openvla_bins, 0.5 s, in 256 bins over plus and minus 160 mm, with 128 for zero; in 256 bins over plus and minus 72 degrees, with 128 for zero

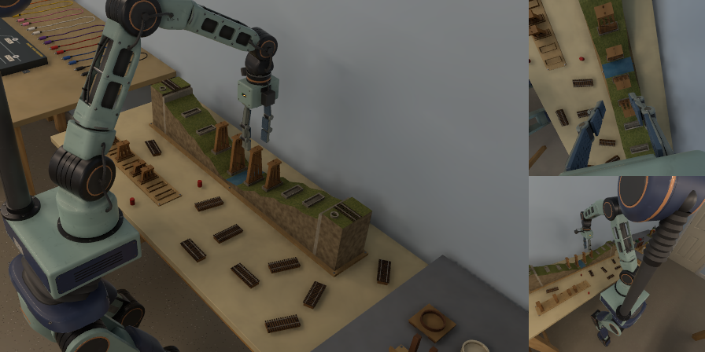R -23 -104 1623, -4 79 61, 76 -37 54, 54. Base. Camera 1112, 6 -79 -61

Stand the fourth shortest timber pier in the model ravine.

40 107 166 128 128 129 100 128 128 128
